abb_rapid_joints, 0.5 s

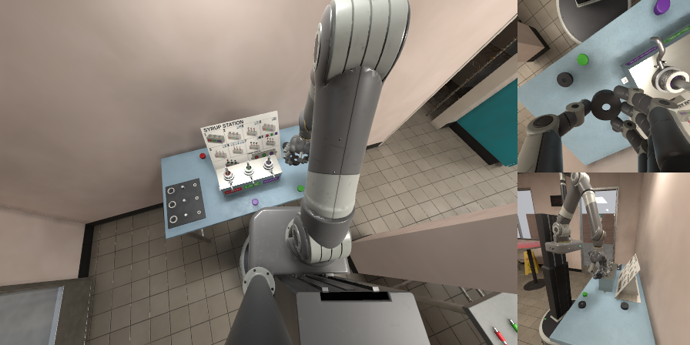R joints -8 28 -15 130 11 28 -101, 463 -43 186, 1 0 -100, 31 95 0, 48, tips 0 -32 175, 30 25 177, 0 39 179, -30 24 176. Torso joints 884. Base. Head 0 63. Camera 3 157 945, 45 0 -89, -1 -100 0
MoveAbsJ [-7.7,27.9,-15.3,129.7,11.0,27.6,-101.4], vmax, fine, tool0;
g_MoveTo 48.0;
Set_thumb [0.0,-32.5,175.2];
Set_index [30.3,24.7,176.6];
Set_middle [0.0,38.8,178.6];
Set_ring [-30.3,24.0,176.3];
Set_torso [884.0];
Set_base [0.0,0.0,0.0];
Set_head [-0.4,63.2];

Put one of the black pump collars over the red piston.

MoveAbsJ [-18.0,15.2,-12.9,131.0,-3.9,40.0,-105.9], vmax, fine, tool0;
g_MoveTo 33.1;
Set_thumb [0.0,-19.3,171.9];
Set_index [30.3,22.9,176.2];
Set_middle [0.0,19.3,174.4];
Set_ring [-30.3,23.3,176.1];
